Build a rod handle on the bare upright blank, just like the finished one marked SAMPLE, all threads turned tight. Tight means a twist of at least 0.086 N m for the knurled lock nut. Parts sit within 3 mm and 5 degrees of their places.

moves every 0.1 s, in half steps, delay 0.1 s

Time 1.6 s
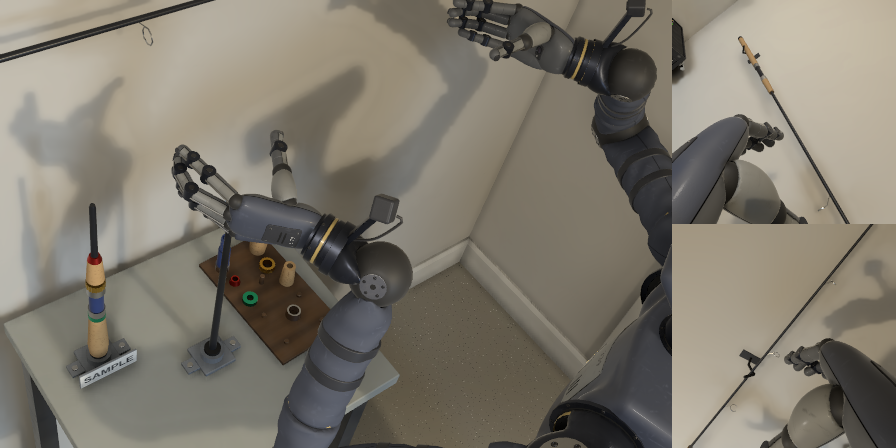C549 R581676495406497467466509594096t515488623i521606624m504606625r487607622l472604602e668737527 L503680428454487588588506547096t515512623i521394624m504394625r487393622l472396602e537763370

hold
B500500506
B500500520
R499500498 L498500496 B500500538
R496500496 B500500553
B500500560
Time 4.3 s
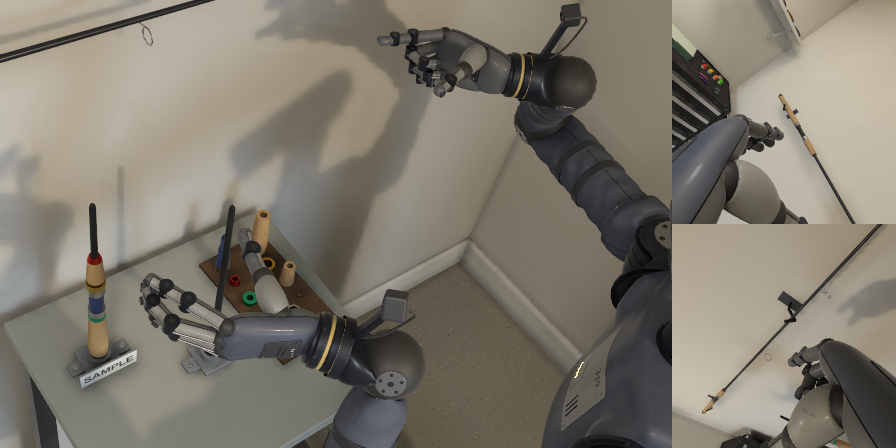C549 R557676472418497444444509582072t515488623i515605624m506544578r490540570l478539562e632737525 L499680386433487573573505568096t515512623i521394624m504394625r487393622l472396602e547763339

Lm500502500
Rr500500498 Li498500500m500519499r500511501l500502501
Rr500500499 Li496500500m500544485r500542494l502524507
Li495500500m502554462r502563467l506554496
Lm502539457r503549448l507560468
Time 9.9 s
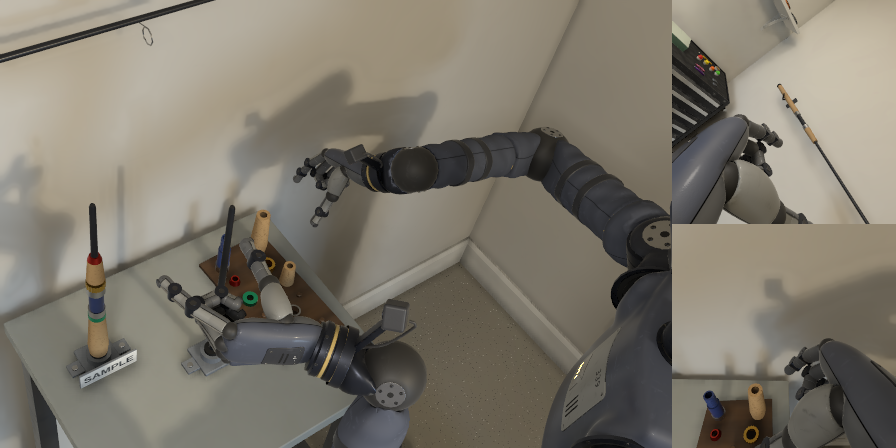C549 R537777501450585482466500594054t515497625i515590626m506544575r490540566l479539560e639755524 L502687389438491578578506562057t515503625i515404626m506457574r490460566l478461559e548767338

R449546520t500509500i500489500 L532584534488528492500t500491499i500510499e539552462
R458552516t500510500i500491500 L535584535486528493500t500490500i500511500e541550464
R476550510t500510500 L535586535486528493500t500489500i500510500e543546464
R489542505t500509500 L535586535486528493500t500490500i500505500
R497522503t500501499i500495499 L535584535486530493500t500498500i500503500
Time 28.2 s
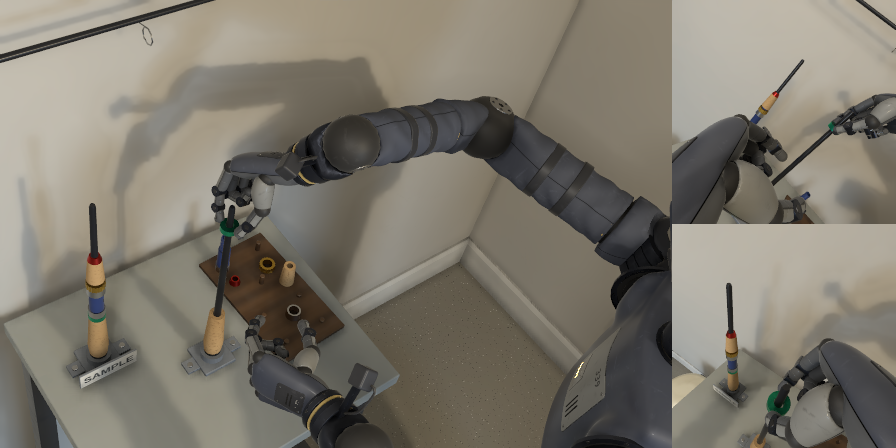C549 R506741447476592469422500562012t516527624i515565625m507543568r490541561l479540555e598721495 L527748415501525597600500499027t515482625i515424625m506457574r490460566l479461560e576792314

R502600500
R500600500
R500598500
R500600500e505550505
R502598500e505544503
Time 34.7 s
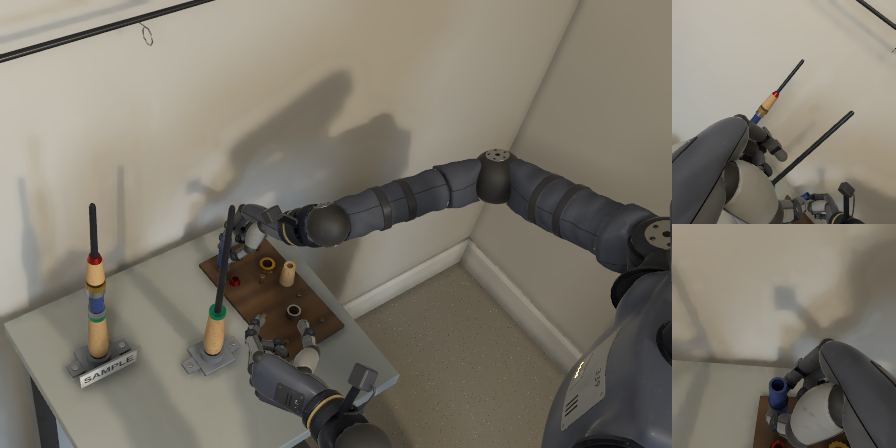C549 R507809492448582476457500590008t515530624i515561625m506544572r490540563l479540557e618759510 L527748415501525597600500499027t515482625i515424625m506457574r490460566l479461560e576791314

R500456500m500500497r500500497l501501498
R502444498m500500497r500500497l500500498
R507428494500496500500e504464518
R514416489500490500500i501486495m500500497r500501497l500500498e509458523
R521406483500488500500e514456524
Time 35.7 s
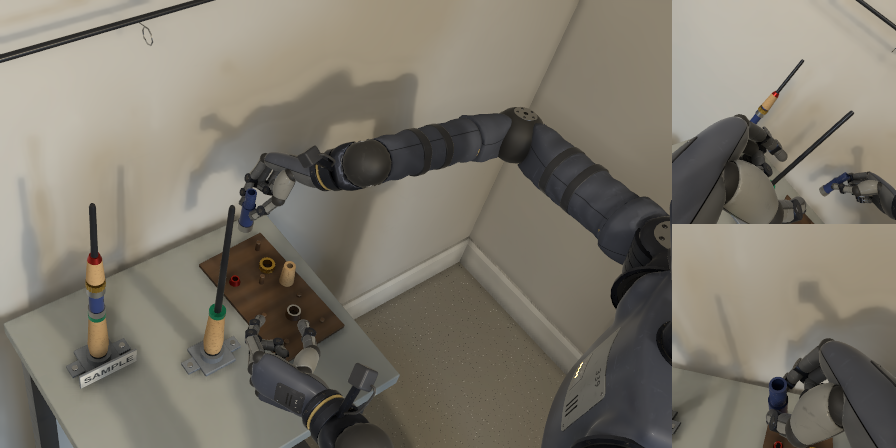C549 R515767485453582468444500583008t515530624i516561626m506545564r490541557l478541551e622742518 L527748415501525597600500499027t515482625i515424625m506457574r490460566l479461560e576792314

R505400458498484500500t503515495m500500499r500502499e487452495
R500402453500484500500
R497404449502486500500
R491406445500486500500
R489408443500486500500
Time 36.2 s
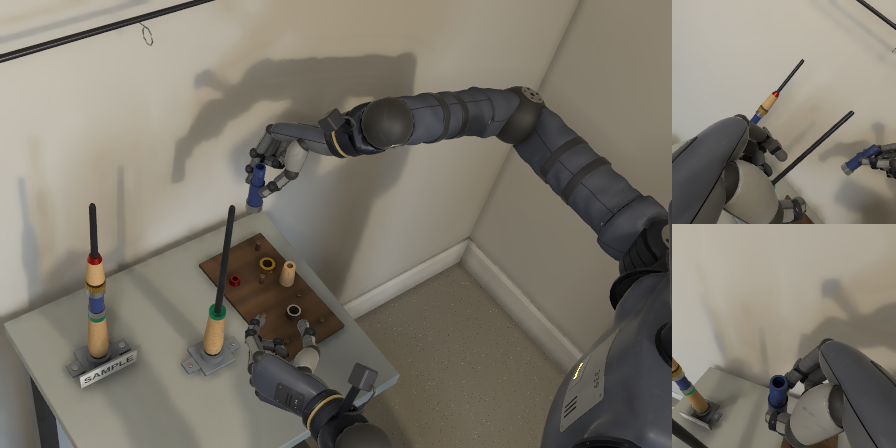C549 R515740472457582462433500574008t517530624i516561626m506545563r490543556l478541551e617729516 L527748415501525597600500499027t515482625i515424625m506457574r490460566l479461560e575792315

R487410441500486500500t501514496
R485414442500486500500e464446459
R485418444498488500500
R489428451498490500500
R491444461500490500500
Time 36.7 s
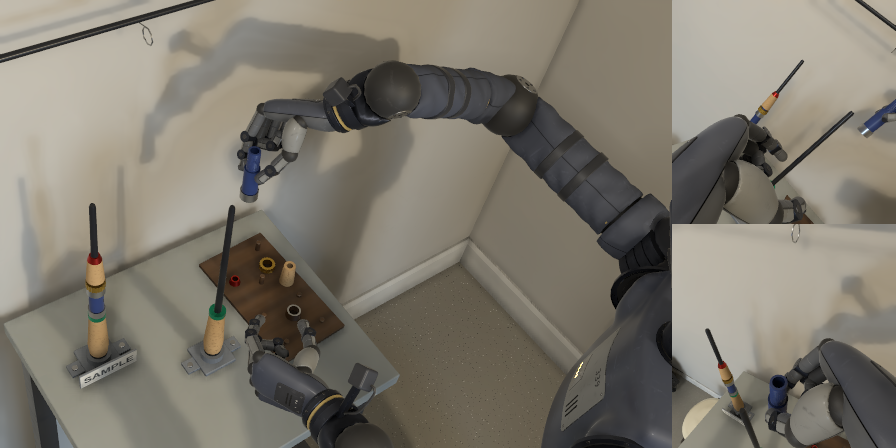C549 R511717457463582456424500565008t517530624i516561626m506545563r490543556l478541551e607716506 L527748415501525597600500499027t515482625i515424625m506457574r490460566l479461560e576791314

R492464475
R498486490
hold
R500500502
hold
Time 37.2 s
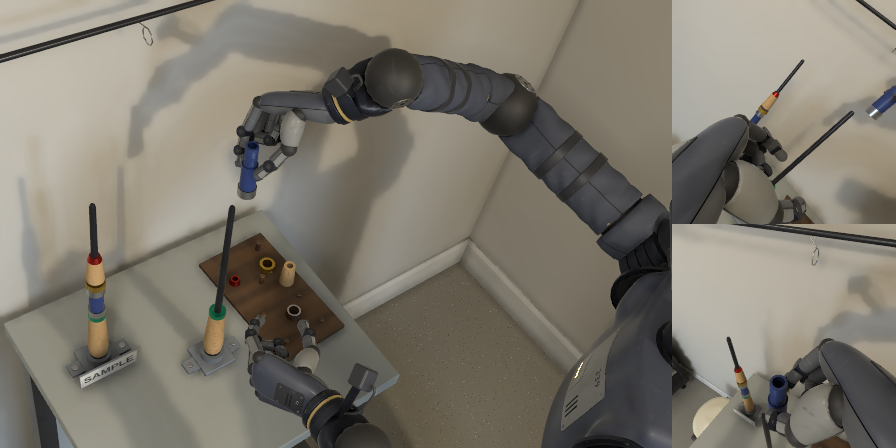C549 R510711452464582455422500562008t517530624i516561626m506545563r490543556l478541551e604711501 L527748415501525597600500499027t515482625i515424625m506457574r490460566l479461560e576792314

R495500495500500502500
R488498484504500501500
R483500481506500501500
R485500481505500503500
R489504486503500503500
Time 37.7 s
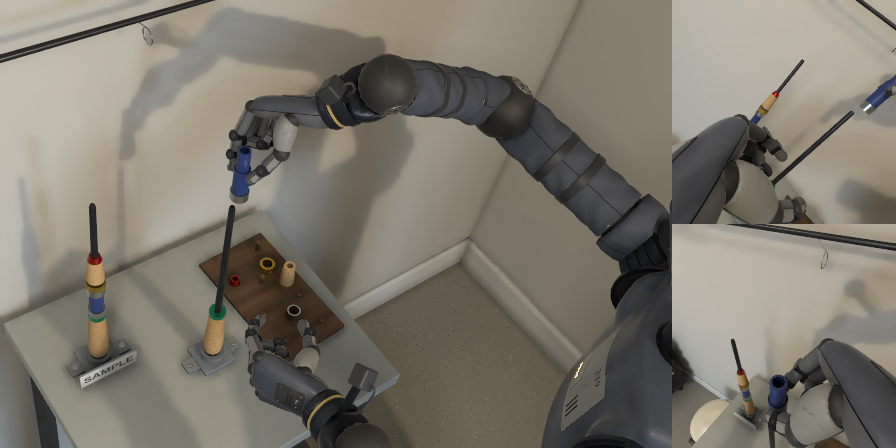C549 R507711449463583458422497562008t517530624i516561626m506545563r490543556l478541551e602710497 L527748415501525597600500499027t515482625i515424625m506457574r490460566l479461560e576792314

R494508493
R498510498
R500514500
R500518500
R502520500
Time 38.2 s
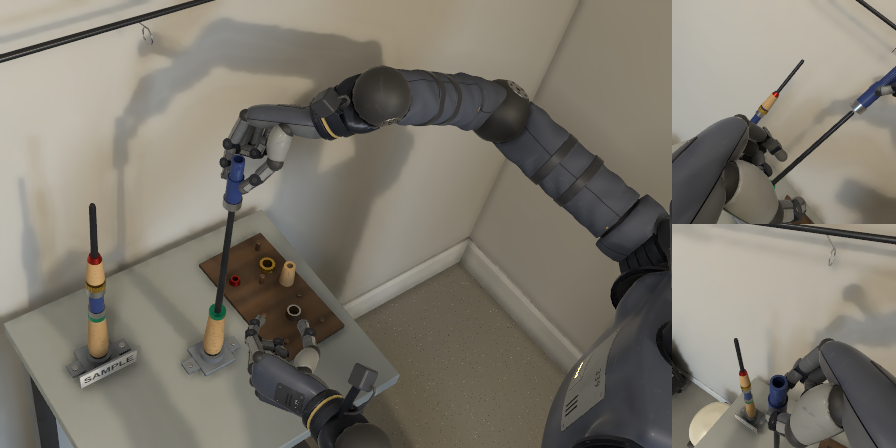C549 R506714448463583458422496562008t517530624i516561626m506545563r490543556l478541551e601712497 L527748415501525597600500499027t515482625i515424625m506457574r490460566l479461560e576792314

R502528500
R500544500e505518513
R500562500
R500578502
R500592500
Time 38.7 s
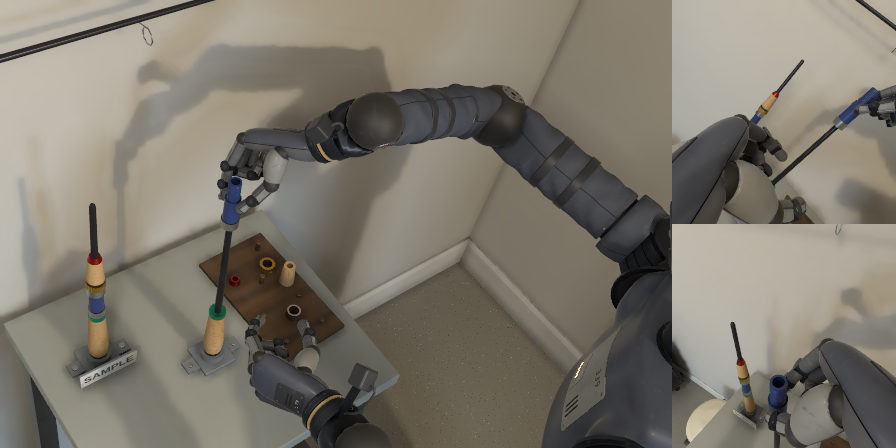C549 R506726448463583458422496562008t517530624i516561626m506545563r490543556l478541551e602717500 L527748415501525597600500499027t515482625i515424625m506457574r490460566l479461560e576791314

R500596500
R500596500e505546511
R500596500e509542514
R502596500
R502598500
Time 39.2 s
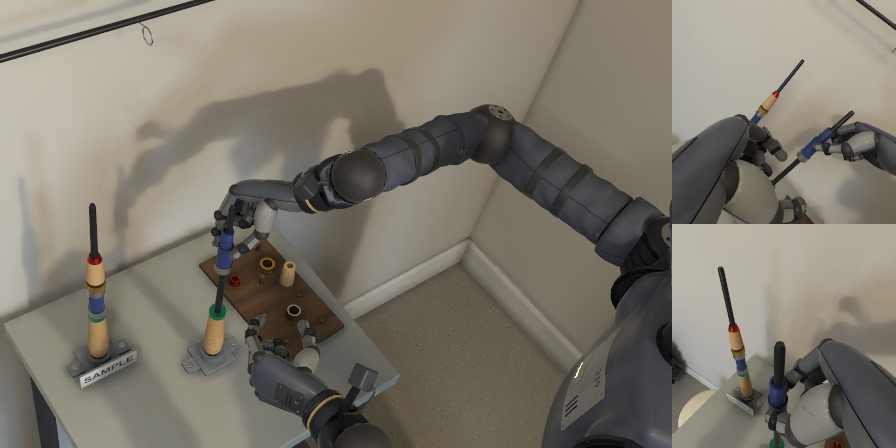C549 R506752448463583458422496562008t517530624i516561626m506545563r490543556l478541551e604730504 L527748415501525597600500499027t515482625i515424625m506457574r490460566l479461560e576792314

R500592500
R500586500
R500570502
R500552502e502520498
R500532500
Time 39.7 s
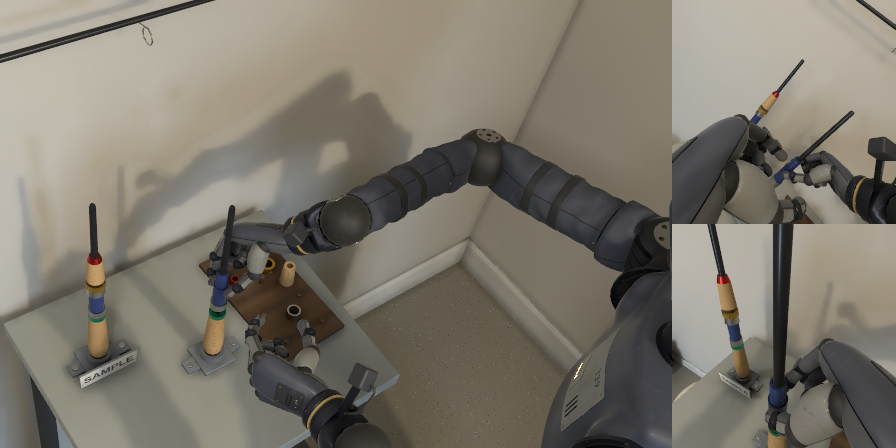C549 R506776448463583458422496562008t517530624i516561626m506545563r490543556l478541551e606744505 L527748415501525597600500499027t515482625i515424625m506457574r490460566l479461560e576792314

Rt500514496i502485495
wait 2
R500502500t500510497i502489496
Rt500503499i500496499
Rt500499500i500501500
Rt500498500i500502500
Rt500497500i500503500
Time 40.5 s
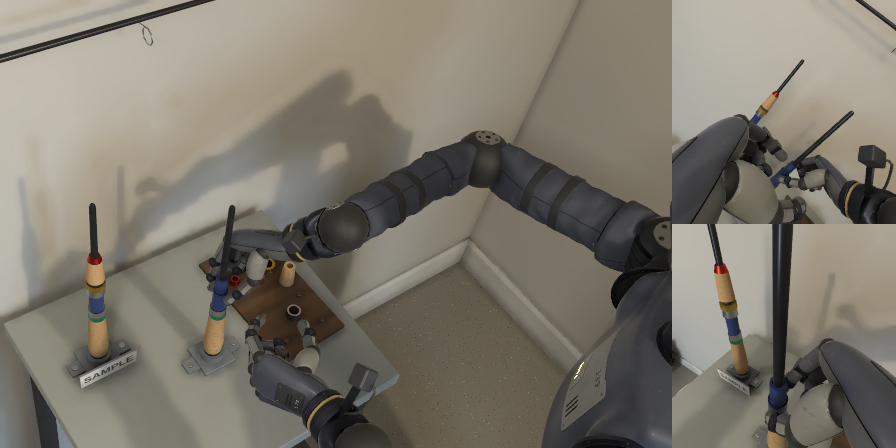C549 R506777448463583458422496562010t517529624i516562626m506545563r490543556l478541551e606745505 L527748415501525597600500499027t515482625i515424625m506457574r490460566l479461560e576791314

Rt500496500i500504500
Rt499494500i499508500m500499505r500498504l500499502
Rt499496500m500499506r500499503l501498505
Rm500500506r500498506l500499504
Rm500500506r500500504
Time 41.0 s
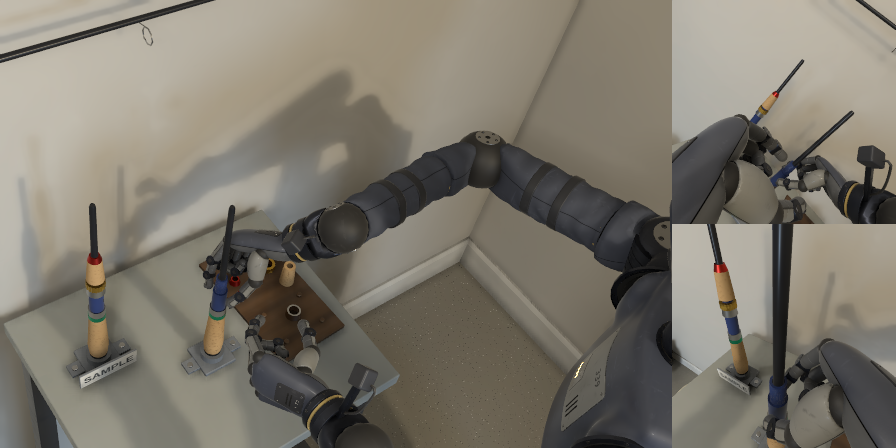C549 R506777448463583458422496562020t516523624i515571626m506544567r490542559l478540554e606745505 L527748415501525597600500499027t515482625i515424625m506457574r490460566l479461560e576791314

R503498503t499500500m500500502r500500504l500500502
R512500516m500500502r500500502
R525502529m500500502r500500502
R536508539500502498500r500500502l500500502
R542518542502506498500m500500502
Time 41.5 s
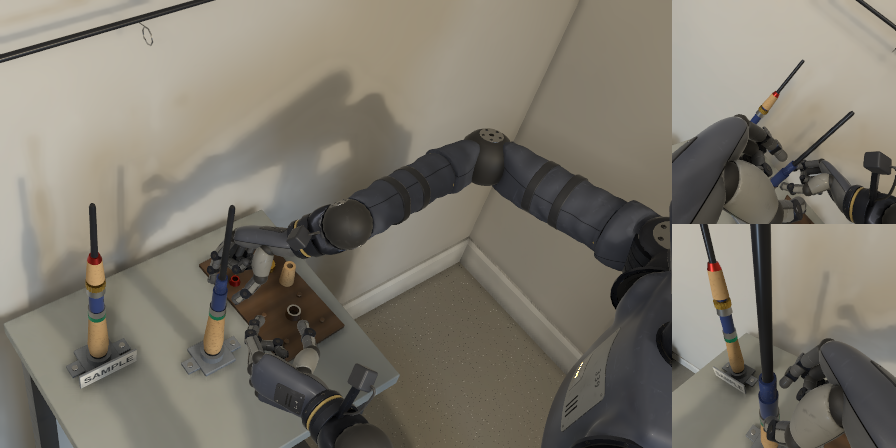C549 R509778451463583458422496562021t515522624i515572626m506544572r490541564l478540557e609745507 L527748415501525597600500499027t515482625i515424625m506457574r490460566l479461560e576791314

R552536537502512498500r500499501
R559554534501518496500r500499501l501500501e538524524
R563562533501522494500e538522522
R565564532503522493500l501499501
R565566532503522495500
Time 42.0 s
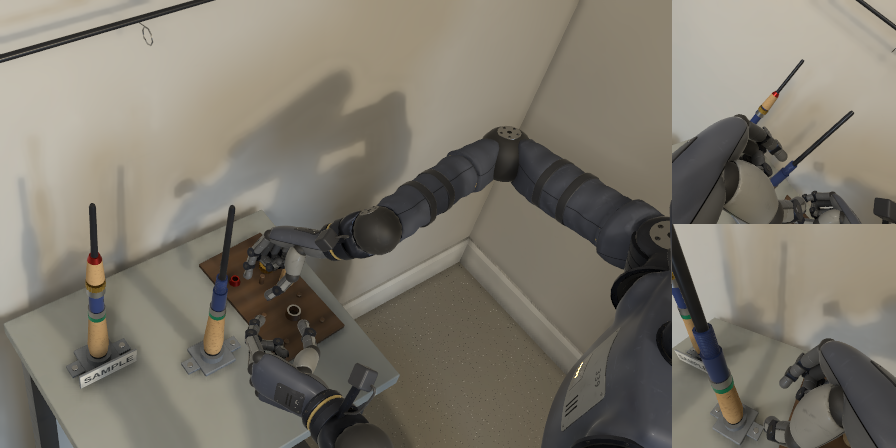C549 R523788461460584464431498572021t515522624i515572626m506543574r490540566l479540559e620750515 L527748415501525597600500499027t515482625i515424625m506457574r490460566l479461560e576791314

R565566532501522496500
R560564531501520494500
R554558529501518494500e533520511
R539552520501512496500e521516503
R523542511502508498500e515516501
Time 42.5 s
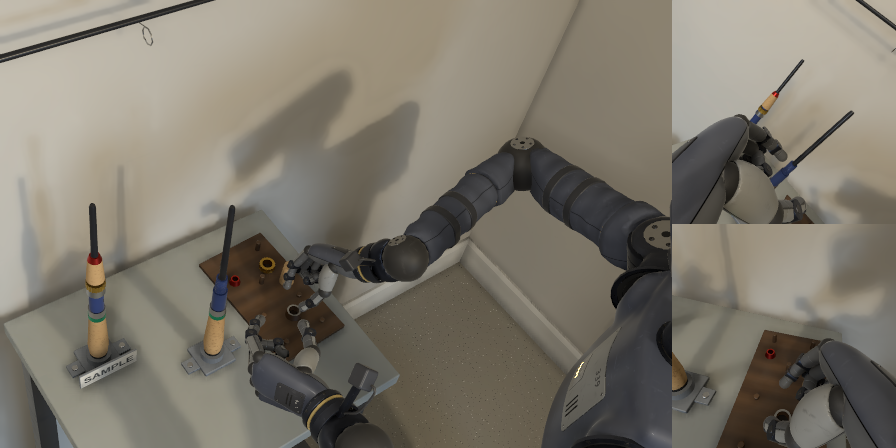C549 R540806470458587473446500584021t515522624i515572626m506543574r490540566l479539560e631758519 L527748415501525597600500499027t515482625i515424625m506457574r490460566l479461560e576792314

R511524504
hold
R500500500
hold
R498502498
R489512496
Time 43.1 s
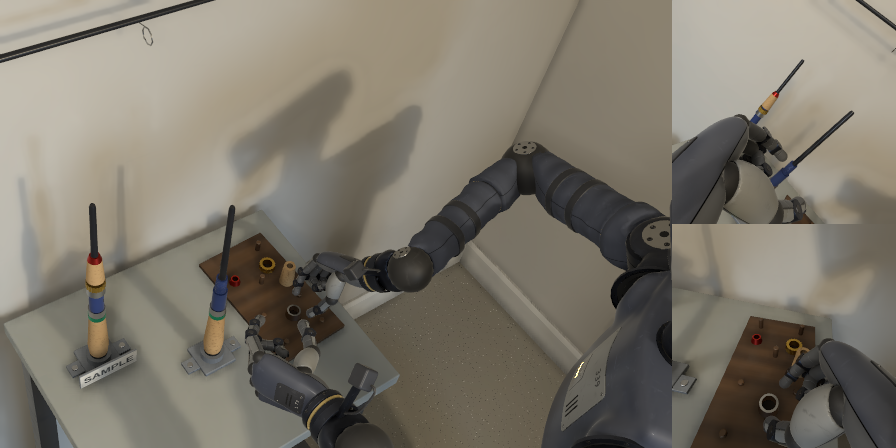C549 R543812472458587475449500586021t515522624i515572626m506543574r490540566l479539560e633761519 L527748415501525597600500499027t515482625i515424625m506457574r490460566l479461560e576791314

R480524494
R485528495
R494528499
R500516500
R500504500
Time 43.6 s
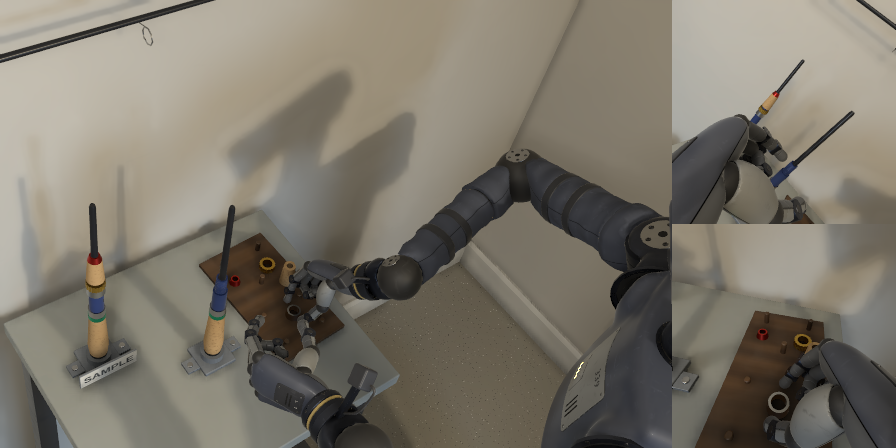C549 R540817471459587475449500586021t515522624i515572626m506543574r490540566l479539560e631764517 L527748415501525597600500499027t515482625i515424625m506457574r490460566l479461560e576791314

hold
hold
Rt500504500i500494499
hold
Rt500504500i500494500
R500500500t500503500
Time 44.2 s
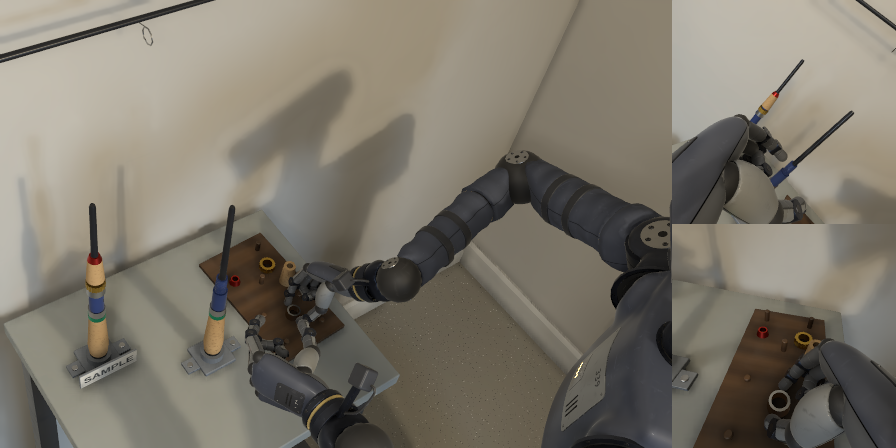C549 R540818471458587475449500586016t515525624i515568625m506543574r490540566l479539560e631764516 L527748415501525597600500499027t515482625i515424625m506457574r490460566l479461560e576791314

Rt500503500i500497500
Rt500501500
Rt500504499i500494499m500500498r500500498l500501498
Rm500500497r500500497l500500497
R500492500t500505499i501495499m500500497r500500497
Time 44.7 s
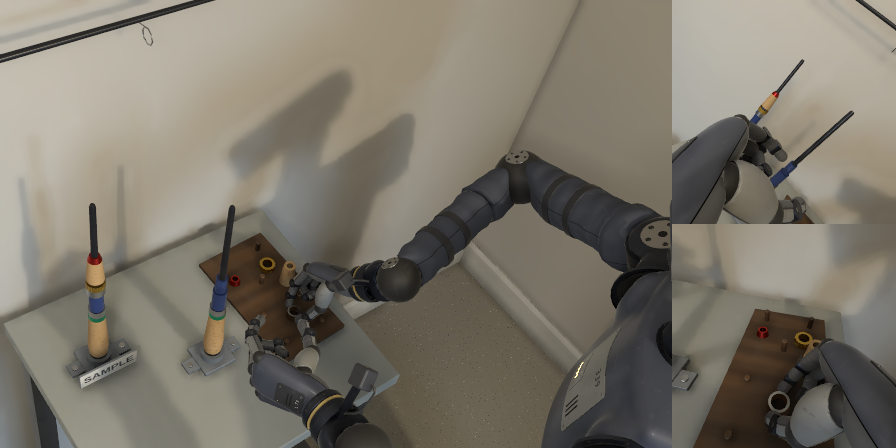C549 R540818471458587475449500586011t515528624i515564625m506544573r490540565l479539559e631764516 L527748415501525597600500499027t515482625i515424625m506457574r490460566l479461560e576791314

R500476500i501495499m500500497r500500497l500500498
R500458500m500500497l500501498e493478506
R498446498m500500497r500501498e492472508
R493434495500498500500e487468507
R483422489500494500500e482466504
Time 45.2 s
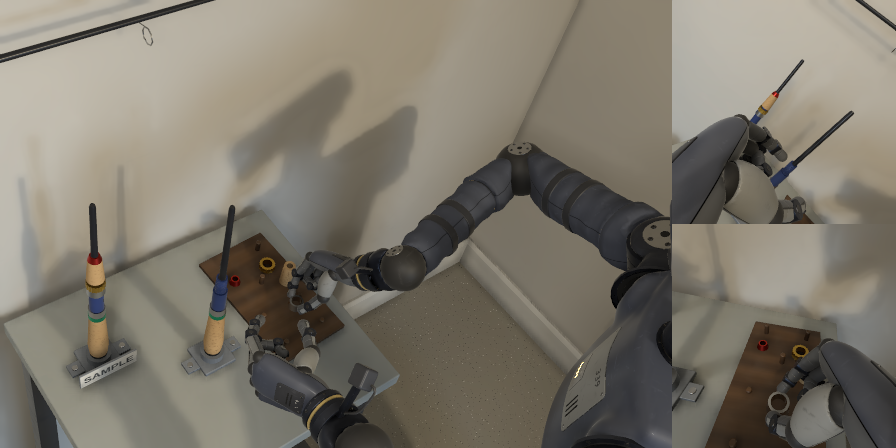C549 R540808471458587475449500586011t515528624i515563626m507544568r490541561l478540555e630760518 L527748415501525597600500499027t515482625i515424625m506457574r490460566l479461560e576791314

R476412485500490500500r500501499l500500499e475460499
R471406482500488500500e473454500
R471402482500488500500e470452496
R471400482500488500500e470452493
R469400482500488500500e472452492
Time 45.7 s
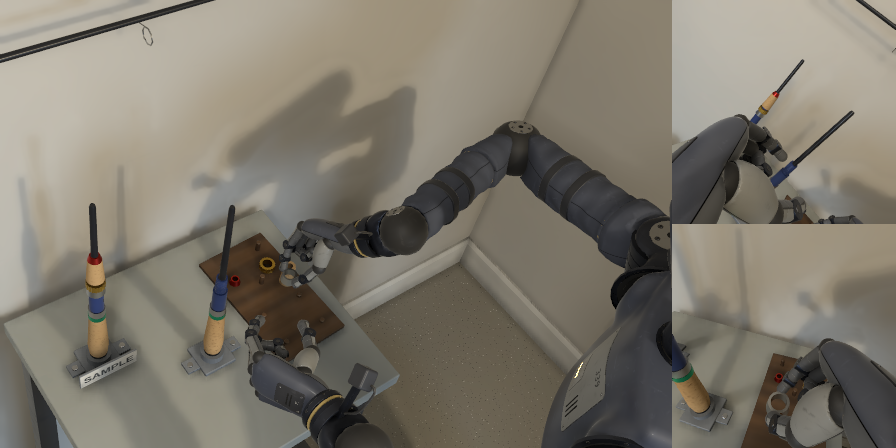C549 R533783466461587471441500581011t515528624i515563626m507544567r490542560l478540554e624749518 L527748415501525597600500499027t515482625i515424625m506457574r490460566l479461560e576792314

R469402482500488500500e468450487
R471402482500490500500
R471400480500490500500
R469400480500490500500
R467402481500490500500e470446476 Le500500502
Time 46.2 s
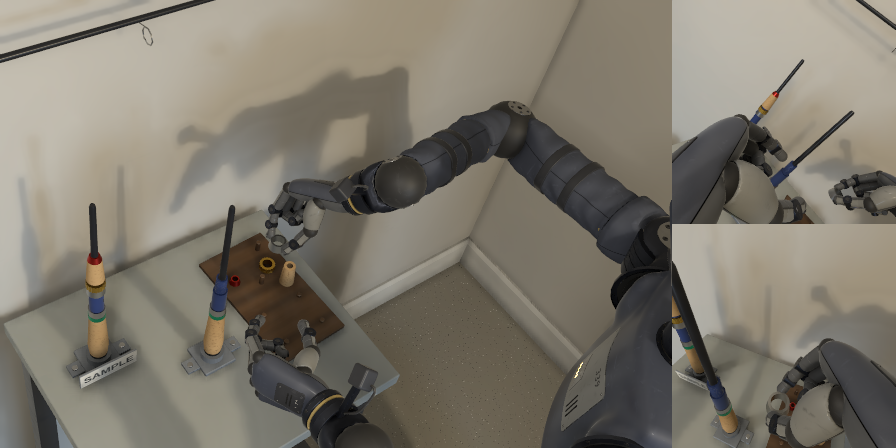C549 R525756461464587467433500574011t515528624i515563626m507544567r490542560l478540554e615736515 L527748415501525597600500499027t515482625i515424625m506457574r490460566l479461560e576792314

R467402481500490500500
R466402479500490500500
R464408477500488502500
R464414477500488502500
R467424481500490500500
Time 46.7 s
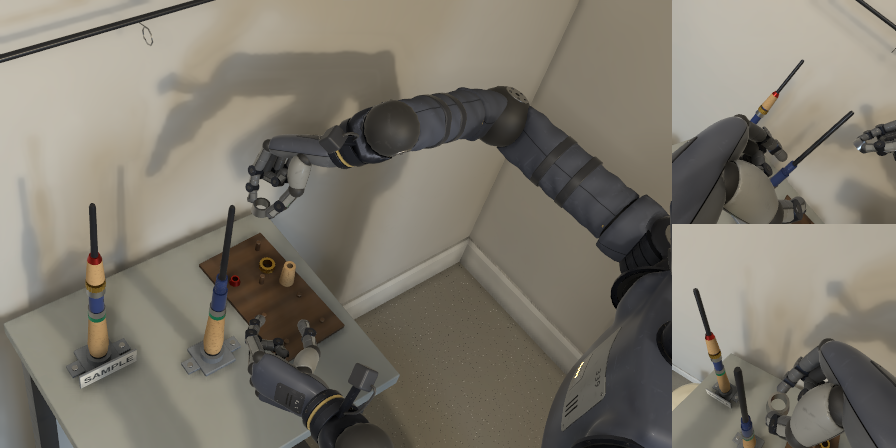C549 R515730455468588464425500567011t515528624i515563626m507544567r490542560l478540554e607722506 L527748415501525597600500499027t515482625i515424625m506457574r490460566l479461560e576792314

R472442484500492500500
R481464488498494502500e489474480
hold
R500498500
R500500502500500500500
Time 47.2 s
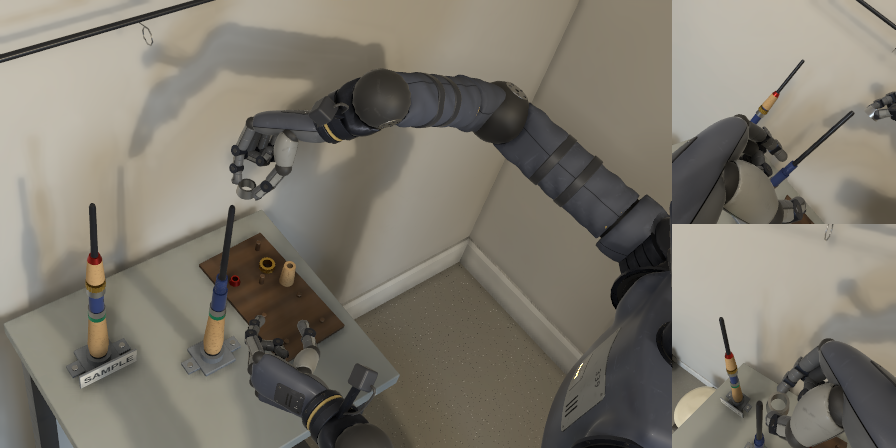C549 R510720452470587462422500562011t515528624i515563626m507544567r490542560l478540554e602714499 L527748415501525597600500499027t515482625i515424625m506457574r490460566l479461560e576792314

Rt501505499
hold
R496500493
R488500484
R483500479
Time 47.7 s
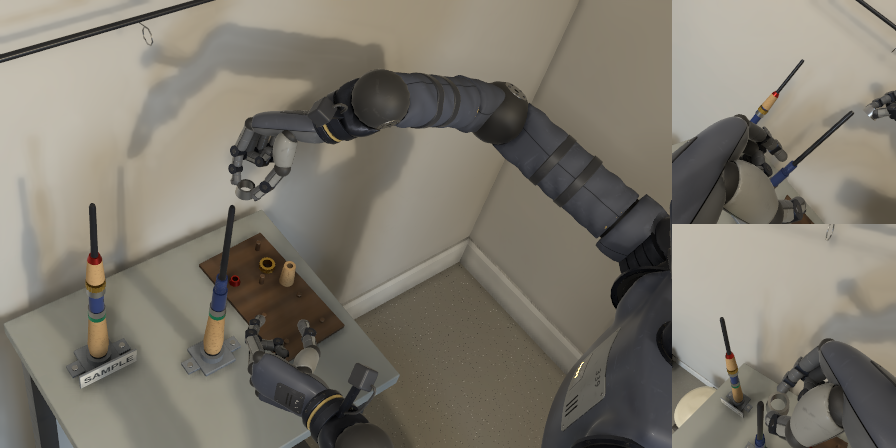C549 R509720451470587462422500562011t515528624i515563626m507544567r490542560l478540554e601714498 L527748415501525597600500499027t515482625i515424625m506457574r490460566l479461560e576792314

R483500481
R489502486
R494506493
R497512497
R498514500
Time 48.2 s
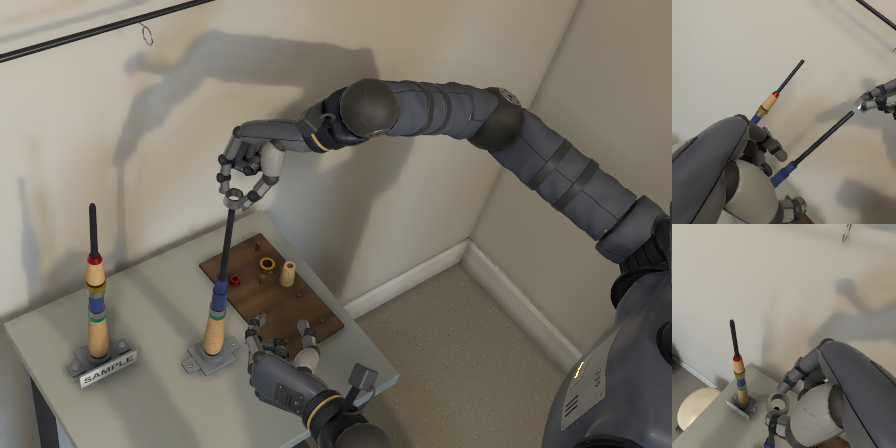C549 R506721447470587462422500562011t515528624i515563626m507544567r490542560l478540554e599714495 L527748415501525597600500499027t515482625i515424625m506457574r490460566l479461560e576792314

R500516500
R502520500
R502530500
R500544502
R498560500
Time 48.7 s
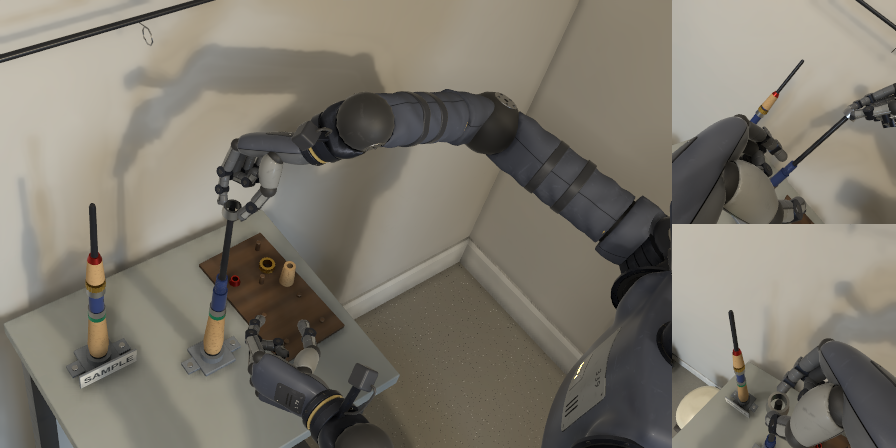C549 R506727447470587462422500562011t515528624i515563626m507544567r490542560l478540554e599717496 L527748415501525597600500499027t515482625i515424625m506457574r490460566l479461560e576792314

R498578500e506536515
R500588500
R502592502
R502590502
R500580500
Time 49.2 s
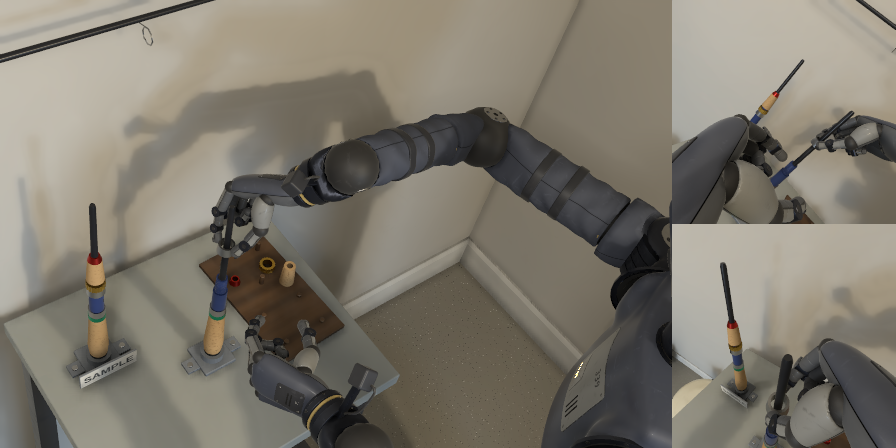C549 R506752448470587462422500562011t515528624i515563626m507544567r490542560l478540554e601731500 L527748415501525597600500499027t515482625i515424625m506457574r490460566l479461560e576792315

R500564500
R500544500
R502528500
R502522500
R500524500e500504500
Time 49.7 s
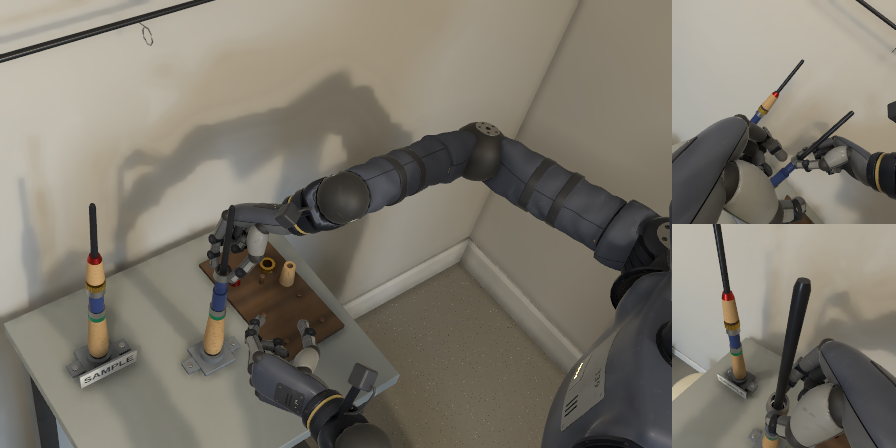C549 R506763447470587462422500562011t515528624i515563626m507544567r490542560l478540554e602738501 L527748415501525597600500499027t515482625i515424625m506457574r490460566l479461560e576792315

R500528500
R500532500
R500534500
R500526500
R500512500
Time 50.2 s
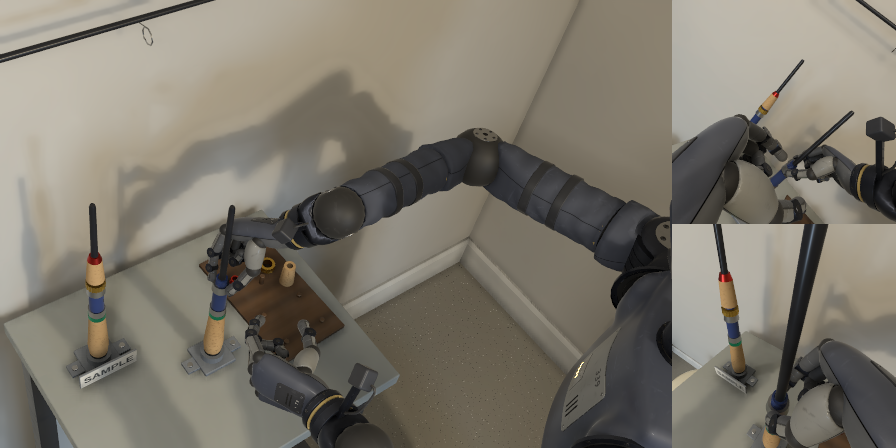C549 R506771447470587462422500562011t515528624i515563626m507544567r490542560l478540554e602741501 L527748415501525597600500499027t515482625i515424625m506457574r490460566l479461560e576792314

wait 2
Rt501503499i500498499
Rt500499500i500499500
Rt500498500i500501500
Rt500497500i500503500
Rt500496500i500504500
Rt500495500i500507500m500500502r500500501l500500501
Rt500497500m500499503r500499503l500500502
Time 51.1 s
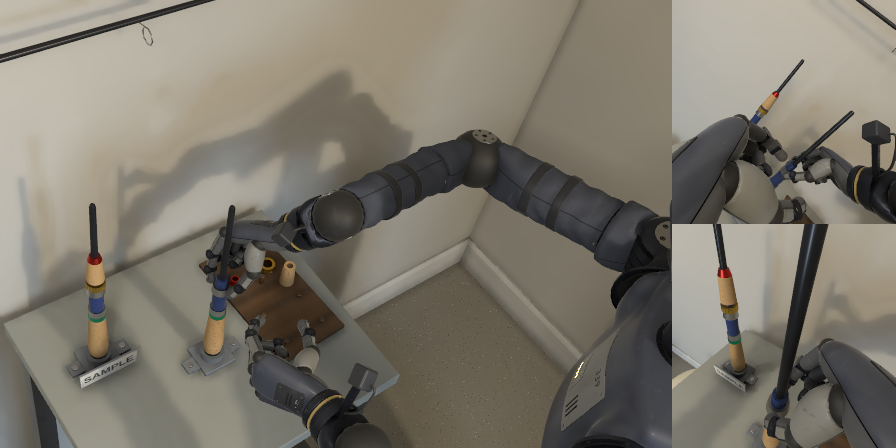C549 R506772447470587462422500562017t516524624i516567626m507544567r490542560l478540554e603742501 L527748415501525597600500499027t515482625i515424625m506457574r490460566l479461560e576792314

Rm500500505r500498503l500500503
Rt499500500m500500504r500499503l500500502
Rm500501503l500500502
R509500510r500500502
R520500526
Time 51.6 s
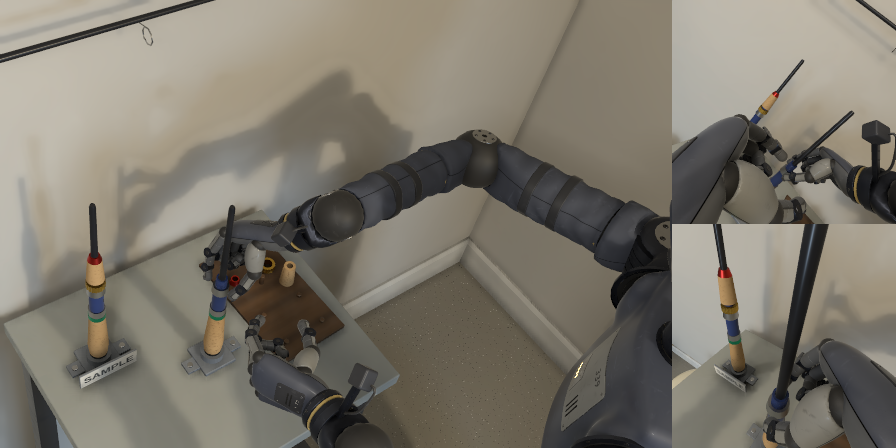C549 R506772447470587462422500562021t515522624i516572626m507543573r490540564l478540558e603742501 L527748415501525597600500499027t515482625i515424625m506457574r490460566l479461560e576792314

R530506542500498500500l501499501
R533514554502492500500r500500501l501499501
R531526563502484500500e552508548
R529544573503476497500e561510550
R526556580505472497500e562512545
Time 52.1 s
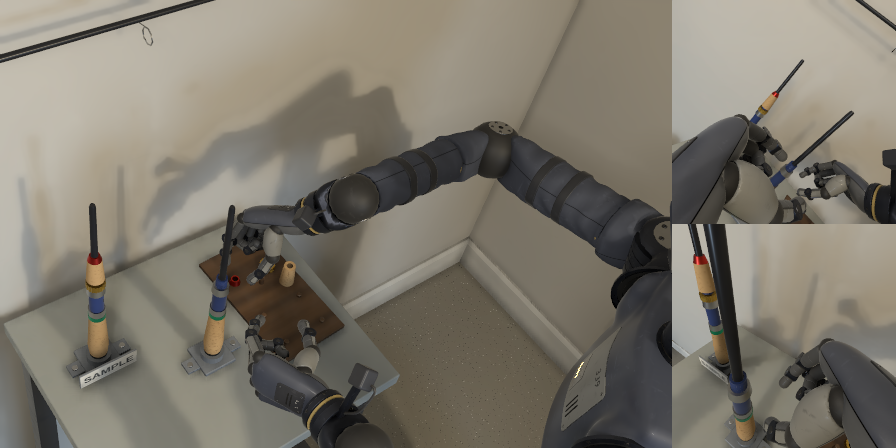C549 R514776461473588461417499555021t515522624i516572626m507544574r490540566l479539559e616744514 L527748415501525597600500499027t515482625i515424625m506457574r490460566l479461560e576792314

R527558584504470499500e560514540
R527558584504472499500e559516534
R527558584504476499500e549514526
R527562582504476499500e546516520
R527564582504474499500e536516514
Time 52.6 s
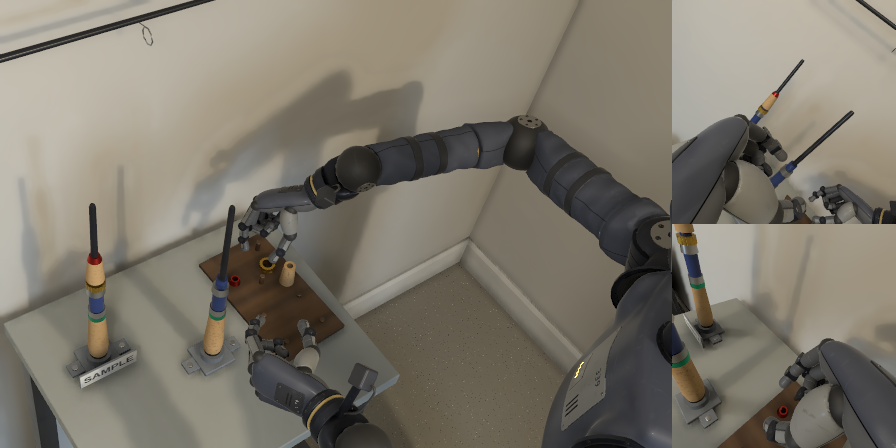C549 R521791481484590459406499535021t515522624i516572626m507544574r490540566l479539559e628748521 L527748415501525597600500499027t515482625i515424625m506457574r490460566l479461560e576792314

R525560572506472499500
R518552553506468499500
R509546531506470499500
R503548512504480499500
R502540502
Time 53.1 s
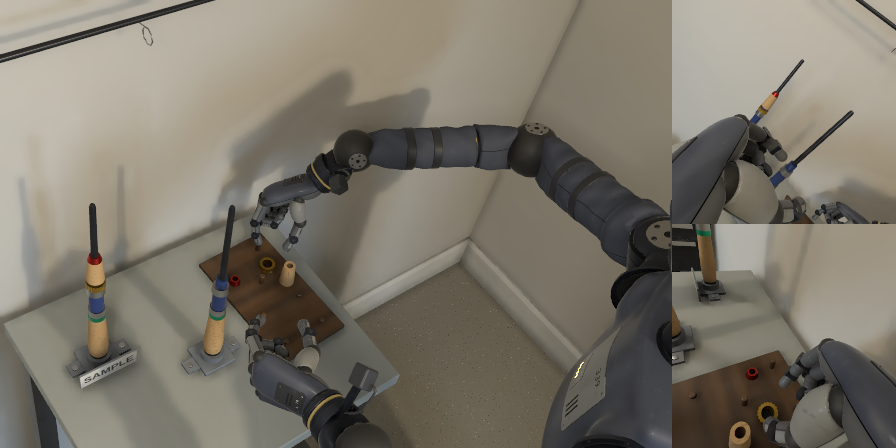C549 R527806498496592460400499509021t515522624i516572626m507544574r490540566l479539559e632753522 L527748415501525597600500499027t515482625i515424625m506457574r490460566l479461560e576792314

R502520500
hold
R500498500
hold
hold
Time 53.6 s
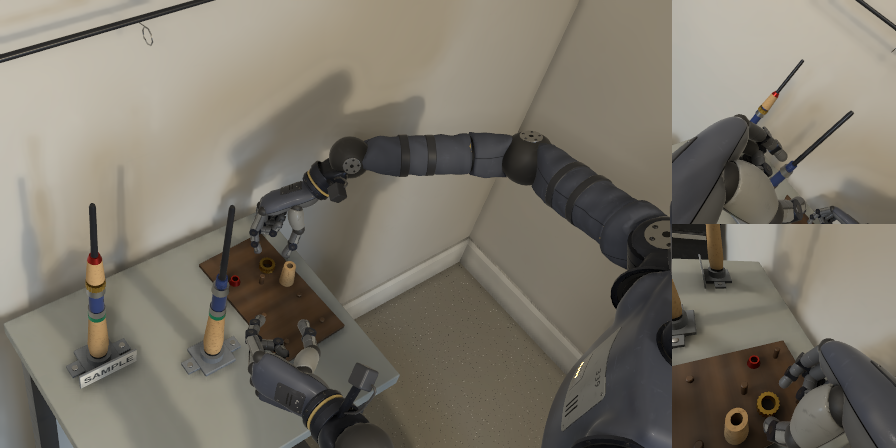C549 R528812498497592461400500506021t515522624i516572626m507544574r490540566l479539559e632756520 L527748415501525597600500499027t515482625i515424625m506457574r490460566l479461560e576792314

R498512490
R494526483
R494532485
R498528492
R500516498
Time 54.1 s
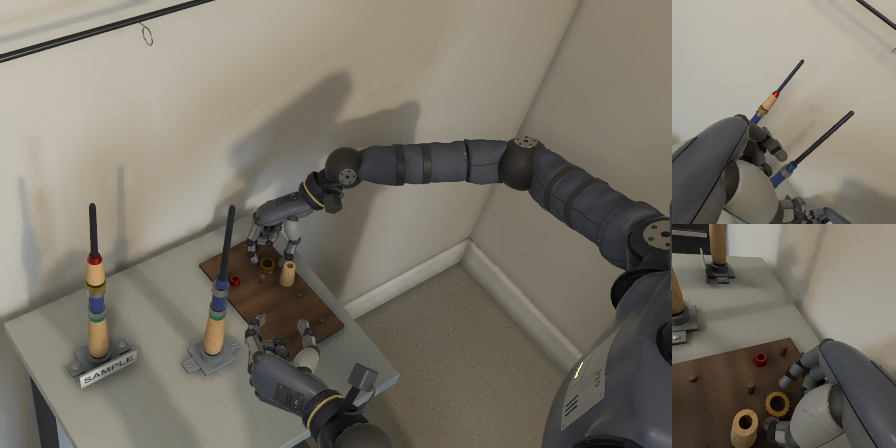C549 R527817496498592461400500506021t515522624i516572626m507544574r490540566l479539559e630758519 L527748415501525597600500499027t515482625i515424625m506457574r490460566l479461560e576792315

R500504500500500500500
hold
hold
Rt500504500i499496500
Ri499495500
Rt500504500i500494500
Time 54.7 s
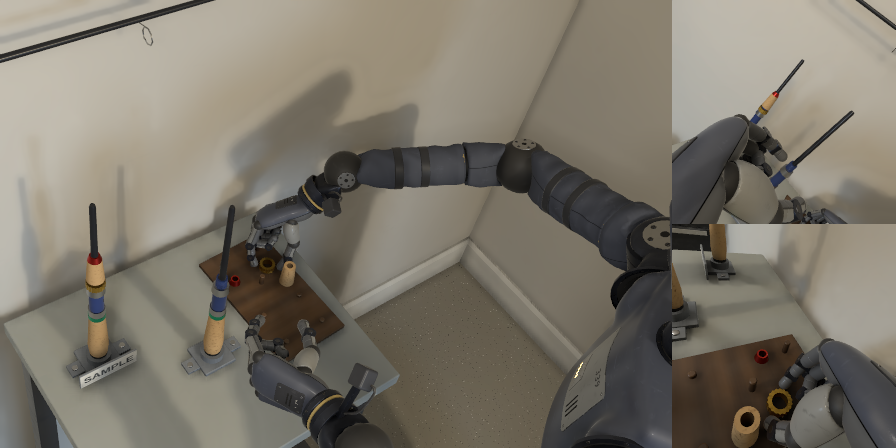C549 R527818495498592461400500506018t515524624i515570626m507544574r490540566l479539559e630759518 L527748415501525597600500499027t515482625i515424625m506457574r490460566l479461560e576792315

Rt500504500i500495500
hold
Rt500501500i500496499
Rt500505499i501492498m500500498r500501498l500500498
Rt501506499m500500497r500500497
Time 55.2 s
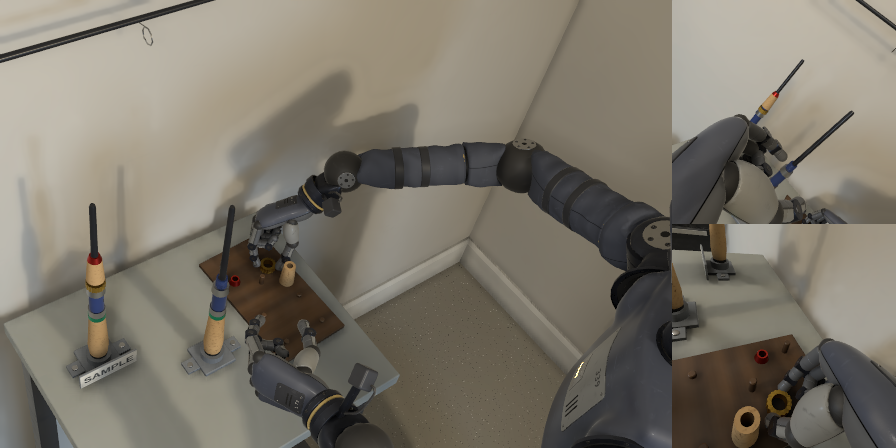C549 R527818496498592461400500506014t515526624i515566626m507544574r490540566l479539559e630759518 L527748415501525597600500499027t515482625i515424625m506457574r490460566l479461560e576792314

R500496500t501508498i501492498m500500497l501500497 L498504500
R500482500t501509498m500500497r500500497 L485524506
R500466500m500500497r500500497l501501498 L470548513
R500450498t500507498m500500497r500500497l500500498 L457568520
R499438494500502500500e501462514 L450580522
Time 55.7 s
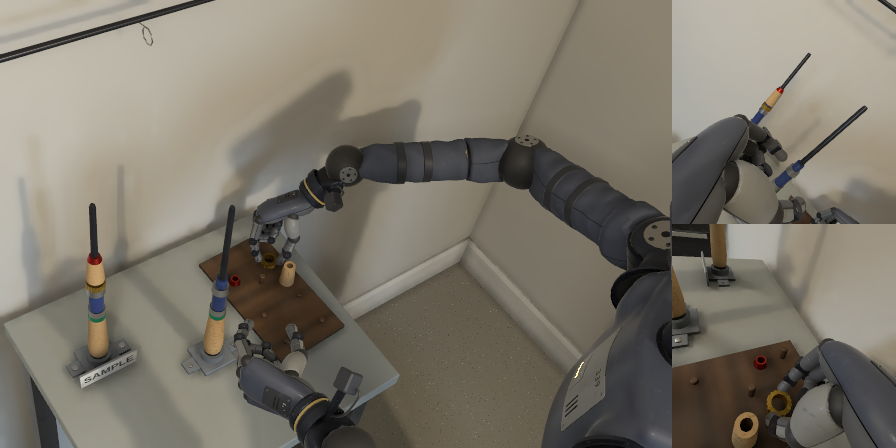C549 R527812495498592461400500506013t515526624i515565625m507544568r491540561l479540555e631756520 L521757417501525597600500499027t515482625i515424625m506457574r490460566l479461560e579794315

R494424481500508500500m500500497r499501498l500501498e497456513 L446588523500500500500
R489414468500514498500 L446588525
R487406460500518498500 L451582536
R484402458500518500500t501508499r500501498l500501499 L458570549
R484402456500518500500 L474544557
